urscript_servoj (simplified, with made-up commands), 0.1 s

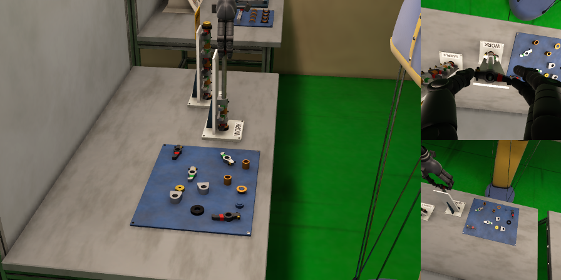R joints 105 68 -120 113 -74 -1 47, 633 -493 342, 0 0 -100, 5 100 0, 80, tips 0 -47 181, 15 57 178, -15 56 178. Torso joints 900. Base. Camera 667 1321 1022, 1 -86 -51, -100 -1 0
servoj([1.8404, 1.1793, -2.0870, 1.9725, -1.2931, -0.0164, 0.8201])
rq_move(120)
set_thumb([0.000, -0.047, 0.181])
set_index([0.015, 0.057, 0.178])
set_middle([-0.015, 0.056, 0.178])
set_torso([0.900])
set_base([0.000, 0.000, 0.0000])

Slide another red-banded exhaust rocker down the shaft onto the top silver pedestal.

servoj([1.8293, 1.1802, -2.0881, 1.9704, -1.2828, -0.0236, 0.8171])
rq_move(145)
set_thumb([0.000, -0.038, 0.180])
set_middle([-0.015, 0.044, 0.178])
